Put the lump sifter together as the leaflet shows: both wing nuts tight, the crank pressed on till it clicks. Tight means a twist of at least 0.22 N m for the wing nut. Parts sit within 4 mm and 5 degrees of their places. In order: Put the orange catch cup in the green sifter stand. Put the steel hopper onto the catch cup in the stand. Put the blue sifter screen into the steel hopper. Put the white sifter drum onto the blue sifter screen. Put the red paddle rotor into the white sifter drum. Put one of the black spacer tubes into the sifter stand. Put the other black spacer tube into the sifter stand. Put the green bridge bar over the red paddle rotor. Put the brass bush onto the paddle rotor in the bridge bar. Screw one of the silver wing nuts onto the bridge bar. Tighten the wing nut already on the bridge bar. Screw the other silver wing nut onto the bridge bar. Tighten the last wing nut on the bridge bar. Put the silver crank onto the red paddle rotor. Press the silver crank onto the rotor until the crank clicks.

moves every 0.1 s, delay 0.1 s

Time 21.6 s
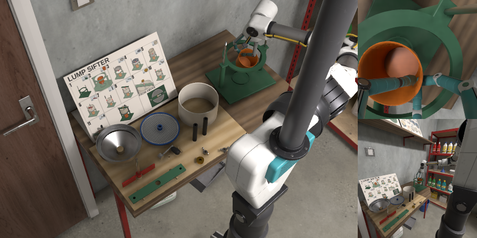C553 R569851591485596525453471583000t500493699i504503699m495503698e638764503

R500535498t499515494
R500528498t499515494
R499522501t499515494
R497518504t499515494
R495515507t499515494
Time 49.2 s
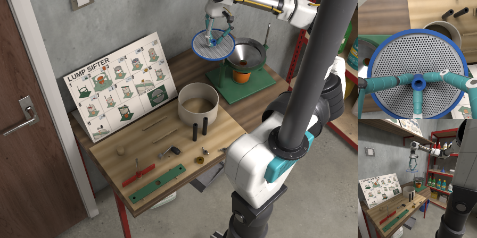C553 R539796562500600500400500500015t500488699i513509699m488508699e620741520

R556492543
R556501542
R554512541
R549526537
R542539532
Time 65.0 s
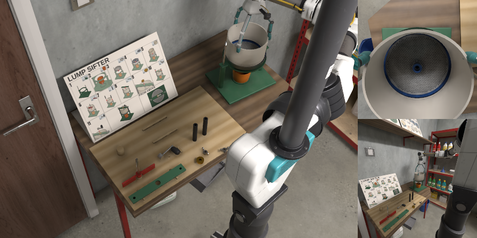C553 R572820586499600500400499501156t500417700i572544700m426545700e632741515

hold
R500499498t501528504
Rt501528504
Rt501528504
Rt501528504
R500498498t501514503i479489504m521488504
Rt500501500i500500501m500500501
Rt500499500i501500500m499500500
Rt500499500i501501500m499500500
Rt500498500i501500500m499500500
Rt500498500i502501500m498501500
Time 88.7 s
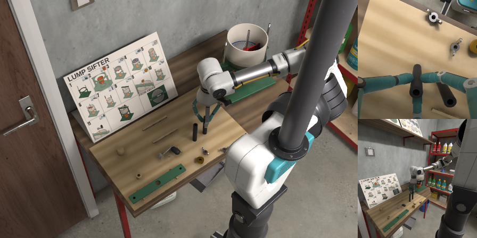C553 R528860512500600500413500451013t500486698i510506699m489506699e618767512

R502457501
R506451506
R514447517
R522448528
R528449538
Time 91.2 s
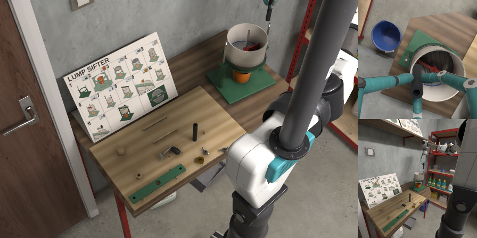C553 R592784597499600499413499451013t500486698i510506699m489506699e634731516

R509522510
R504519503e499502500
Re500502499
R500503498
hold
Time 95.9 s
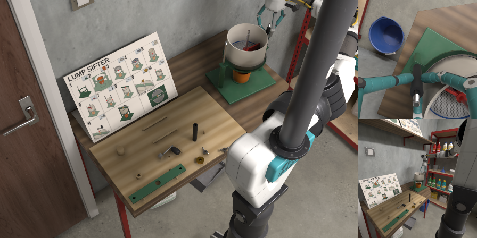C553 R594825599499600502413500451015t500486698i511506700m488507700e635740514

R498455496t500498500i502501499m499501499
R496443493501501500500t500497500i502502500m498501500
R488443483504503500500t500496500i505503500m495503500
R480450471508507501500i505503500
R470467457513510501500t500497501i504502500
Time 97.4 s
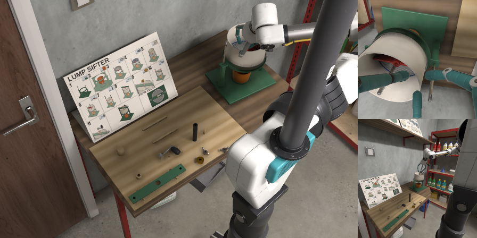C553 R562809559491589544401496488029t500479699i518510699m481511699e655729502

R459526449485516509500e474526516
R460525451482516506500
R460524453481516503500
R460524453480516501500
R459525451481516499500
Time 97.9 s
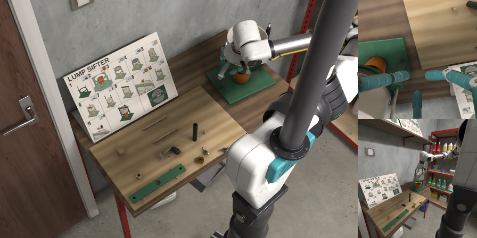C553 R545820538488595529402484513029t500479699i518510699m481511699e643741509

R458526449483516498500
R457526448485516497500
R457527448488515496500e447536508
R458530449490515496500
R465535458492513496500
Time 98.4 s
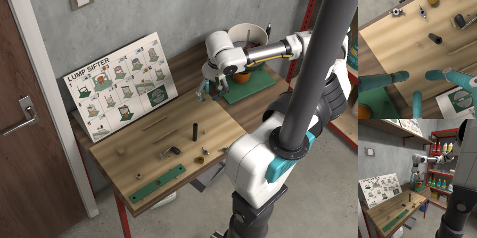C553 R526833515495600506408493539029t500479699i518510699m481511699e618760515

R475540469494511496500
R486538482
R494531491498504499500
R498519496
hold
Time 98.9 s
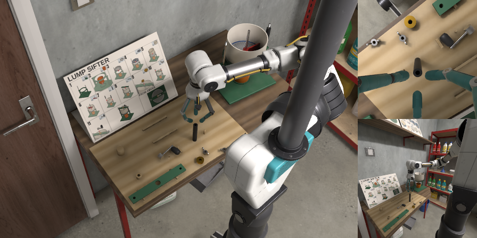C553 R518846505500600500414500550029t500479699i518510699m481511699e609768513

hold
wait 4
R500499499
R500499500
hold
hold
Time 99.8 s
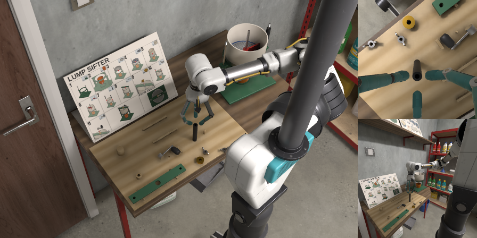C553 R518849505500600499414500551029t500479699i518510699m481511699e609769513

hold
R500508498501500500500
R500518498
R500527498
R500530499
R500528499
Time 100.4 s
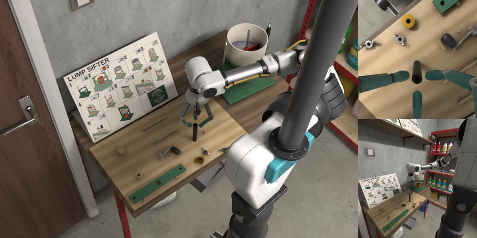C553 R518855505500600500414500551029t500479699i518510699m481511699e609772511

R500523499
R500515498
hold
hold
hold
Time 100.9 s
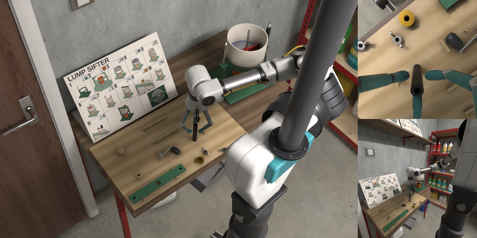C553 R518863505500600500414500551029t500479699i518510699m481511699e608775509

hold
Rt500505500i496498500m504498500
hold
Rt500505500m504498500
Rt500505500i496498500m504498500
Rm504498500
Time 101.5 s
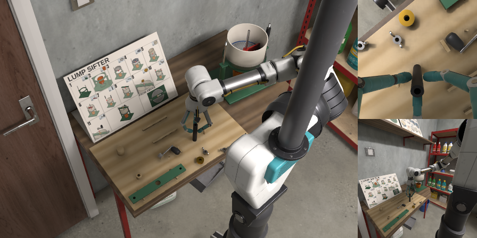C553 R518863505500600500414500551019t500484699i514508699m486508699e608775509

Ri497498500m504498500
Rt500503498i496497498m504497498
Rt500508497i491495496m509494496
R500493499i491495496
R500483499
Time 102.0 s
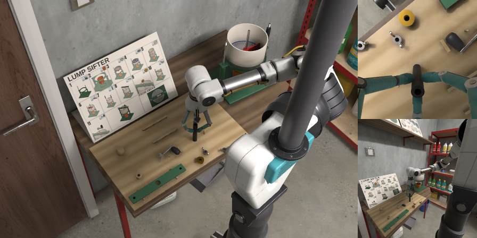C553 R518863505500600500414500551013t500487699i511507698m489507699e608775509

R500472499
R500465499e502484509
R501459501
R503452506500500499500
R507448516
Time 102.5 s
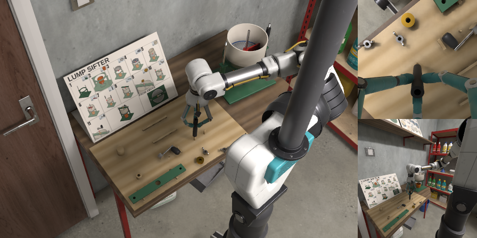C553 R518851506499600500414499551013t500488699i511507698m489507699e610769513

R513447529
R518449540i493494497
R520450546
R521451549
R521451549
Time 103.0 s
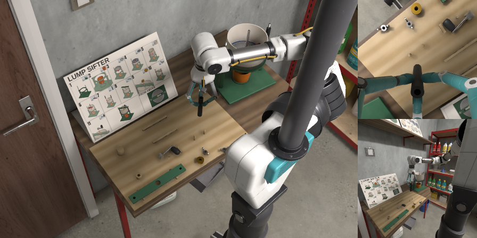C553 R524831519500600500414500551013t500488699i511507698m489507699e617757517

R522452549
R522451549
R522451549
R522451549
R522452549
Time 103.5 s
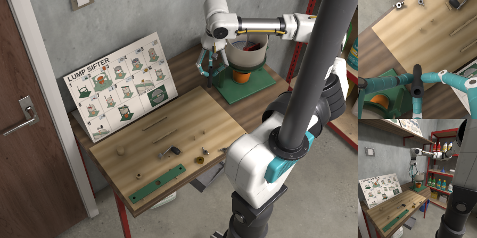C553 R532813538500600500414500551013t500488699i511507698m489507699e622748518

R521452549
R521452549
R522452549e497480505
R521454546
R519460542
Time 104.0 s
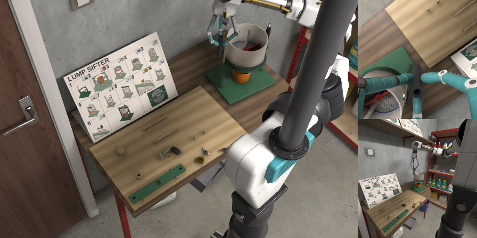C553 R542793561500600500414500551013t500488699i511507698m489507699e622738520

R516473534
R512492526
R508508516
R504517508
R501517502
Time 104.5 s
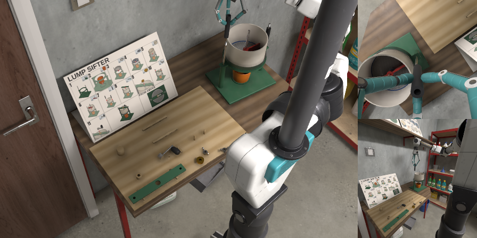C553 R548787573500600500414500551013t500488699i511507698m489507699e621737521

hold
hold
hold
hold
hold
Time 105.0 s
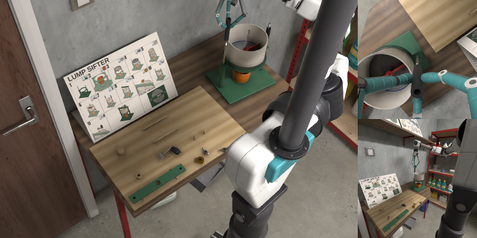C553 R548791574500600500414500551013t500488699i511507698m489507699e621738520

hold
R500503498
R501506497501500501500
R501509497
R501509497
R500509498
R499509498
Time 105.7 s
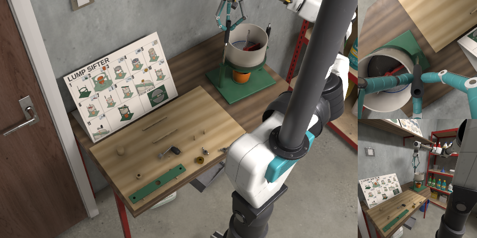C553 R549794573500600501414499551013t500488699i511507698m489507699e623739520

hold
Rm508493497
hold
hold
R500505499
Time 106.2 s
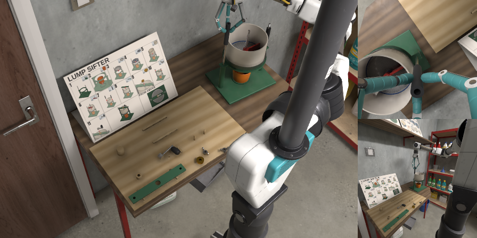C553 R548796573500600501414499551013t500487699i511506698m489506699e623739520

R500513499500500499500
R501522499
R500529498i494494498m508494497
R500535498
R500539498
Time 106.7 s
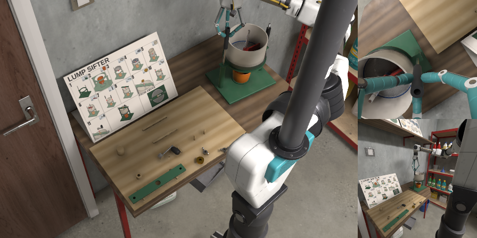C553 R548805574500600501414500551013t500487699i512506699m489506699e623742519

R500541498501500500500e501512497
R500541498e501511497
R500536498e500509498
R500529498
R500521498
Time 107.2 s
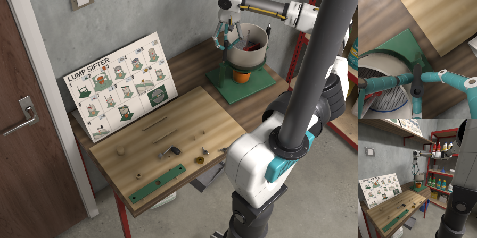C553 R549820574501600501414500551013t500487699i512506699m489506699e623746518

R500516498
R500509498
hold
hold
hold
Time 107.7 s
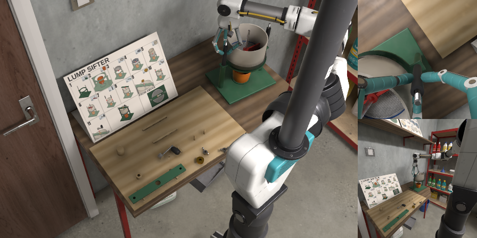C553 R549826573500600501414500551013t500487699i512506699m489506699e623748518

Rt500505499i494496498m506496498
R500496499t500502499i498499499m502499499
R500486499t500499500i501500500m499500500
R500473498t500499500i501501500m499500500
R499455497t500498500i502501500m498501500
R497445493t500498500i502501500m498501500
R492448483502501501500t500494500i505503500m495503500
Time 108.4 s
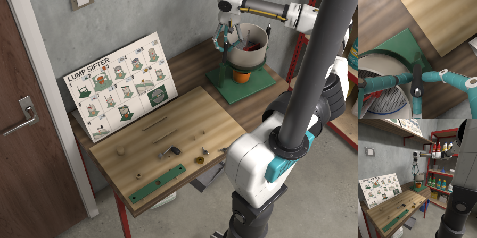C553 R548817573500600502414499551017t500485699i514507699m487507699e623744518

R486460470505502502500t500489500i509506500m491506500
R478481455510503504500t500485500i513508500m487508500
R472497443514504506500t500483500i515509500m485509500
R469512435516504509500
R467520432515505511500m494503500
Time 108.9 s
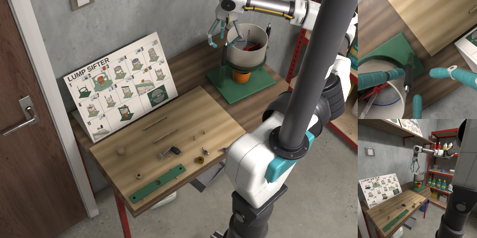C553 R541806560496599514416489553056t500465699i530517699m471517699e629743516

R467525433512505512500e512514491
R467528434509505512500
R467529436505504511500
R467530437501505510500
R467529438497505508500
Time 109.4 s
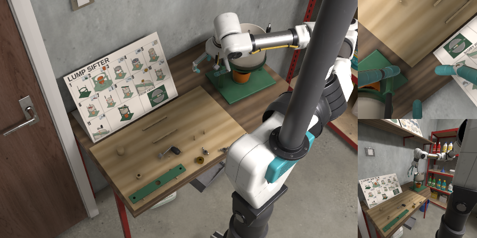C553 R526816535483594529423469556063t500462699i533519699m467519699e629753514

R467529439494505506500
R467529440492505504500
R467530440492505503500e469536494
R467530440493505504500e469536491
R468530440493505505500e469535488
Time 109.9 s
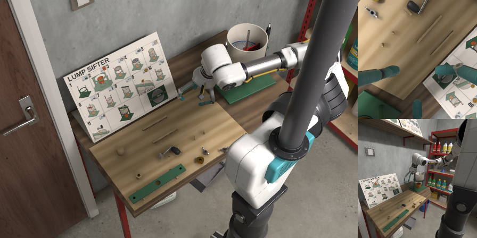C553 R513829511478595523430468564063t500462699i533519699m467519699e616768512

R467529440493506504500
R467529440492506503500
R466529440491505500500
R466529440491505498500
R465529440491505495500
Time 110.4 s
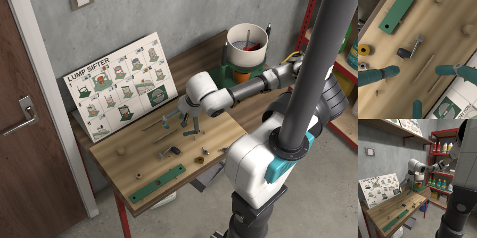C553 R500840489476596515436472572063t500462699i533519699m467519699e603781506

R465529440491505492500e443528475
R464530441491505488500
R465531443492505486500
R470536453493504486500
R478541464495504488500
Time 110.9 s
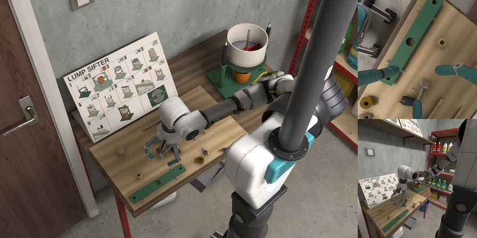C553 R485855463490599503439492579063t500462699i533519699m467519699e573795492

R488539479497502492500
R495531489
R499519496
R500509498500500500500
hold
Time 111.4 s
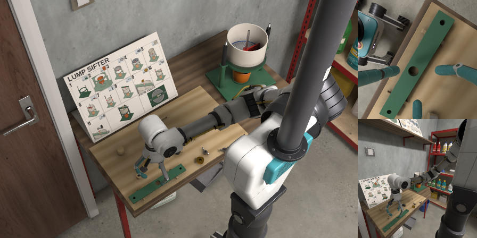C553 R481868456500600500441500581063t500462699i533519699m467519699e568798486

R500500499
hold
hold
hold
R500506499
R500514499e500500499
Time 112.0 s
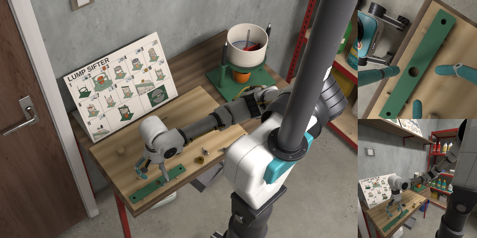C553 R481869456500600500441500581063t500462699i533519699m467519699e568798486

R500521498e500502498
R500523499501501500500
R500520498
R500516499
R500509498500500500500
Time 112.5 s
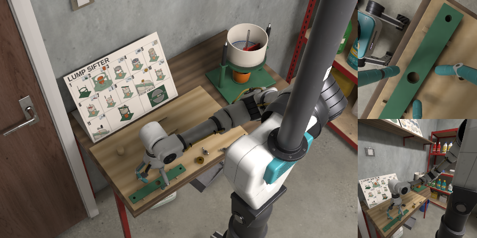C553 R481877456500600500442500581063t500462699i533519699m467519699e568800485

hold
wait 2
Rt500502500i498499500m502499500
Rt500508500i493496500m507496500
Rt500511500i490494500m510494500
Rt500501500i499500500m501500500
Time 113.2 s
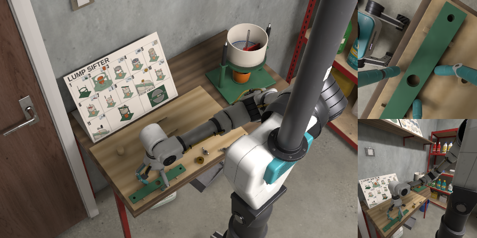C553 R481878456500600500442500581053t500467699i529517699m471517699e568800484

Rt500504499i494497499m506496499
Rt500508498i490494497m511493497
R500497499t500513497i485491496m515491496
R500488499i490493498m511492497
R501476501t500513497i494492498m506492498
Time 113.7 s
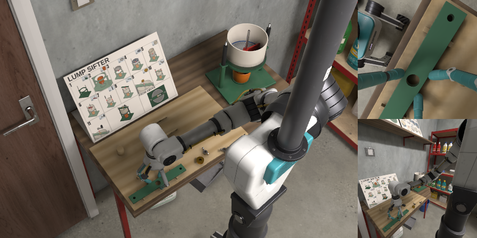C553 R481878456500600500442500581038t500471699i520514698m481514698e568800484

R505462508i496492499m503492499
R512455518t500512498i497491499
R522455532m503491499e523482529
R529460543500501500500i497490498m503490498e532479533
R534464551e539477534
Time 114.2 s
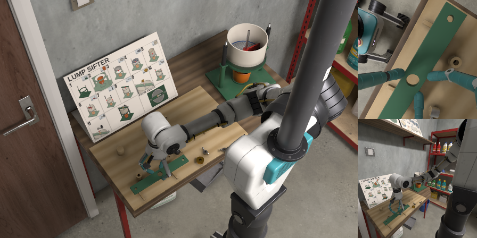C553 R486864462500600500442500581036t500471699i519513698m482513698e574795493

R536466553500502499500e541476532
R536466553t500513497i498491498m501491498e542474530
R536466553e542472528
R536467554500501499500e543471526
R536467554i499490499m501491499e543469524
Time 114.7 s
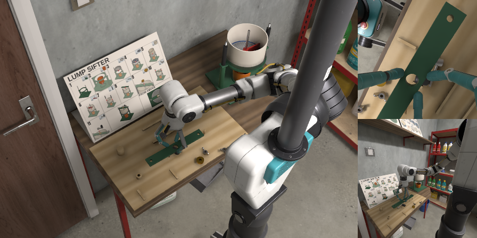C553 R500850484500600500443500582036t500470699i519512698m482512698e591784504

R536467553500502500500
R536466553
R536466553
R536466554500501499500
R536467553500502499500
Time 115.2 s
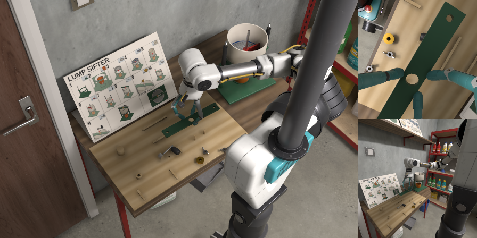C553 R514839504499600500445500583037t500470699i519512699m482512698e605774511

R536467553
R536466553
R536466553501502499500
R536466554
R536467554
